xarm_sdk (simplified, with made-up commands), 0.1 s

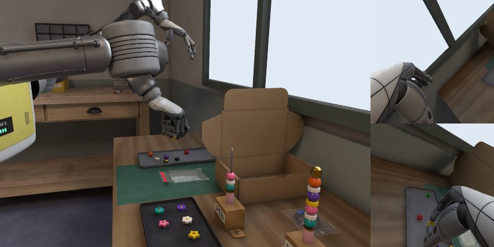R 541 196 68, 4 11 -99, 94 -34 0, 2, tips 18 38 122, 19 63 124, 7 47 72, -11 44 64. L 548 461 338, 0 0 -100, -100 0 0, 104, tips 9 10 133, 25 -112 135, 6 -113 135, -11 -113 131. Camera 559 -678 323, 2 97 -23, 100 -2 0
right.set_servo_cartesian([541.2, 196.0, 67.5, -179.9, -7.0, 69.8])
right.set_gripper_position(12)
right.move_thumb(17.5, 37.5, 122.4)
right.move_index(18.9, 63.2, 123.9)
right.move_middle(7.0, 47.3, 71.8)
right.move_ring(-11.1, 43.9, 64.0)
left.set_servo_cartesian([547.8, 460.5, 337.9, 179.8, -0.1, -90.0])
left.set_gripper_position(850)
left.move_thumb(8.8, 10.0, 133.1)
left.move_index(24.9, -112.4, 134.9)
left.move_middle(6.5, -112.6, 135.3)
left.move_ring(-11.3, -113.2, 131.3)

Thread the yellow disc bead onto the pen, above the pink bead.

right.set_servo_cartesian([539.6, 187.3, 124.6, -179.9, -6.9, 70.6])
right.set_gripper_position(0)
right.move_thumb(18.5, 45.0, 119.7)
right.move_index(20.8, 55.2, 120.3)
right.move_middle(7.0, 47.3, 69.3)
right.move_ring(-11.1, 44.5, 61.5)
left.set_servo_cartesian([547.9, 460.6, 337.9, 179.8, -0.1, -90.0])
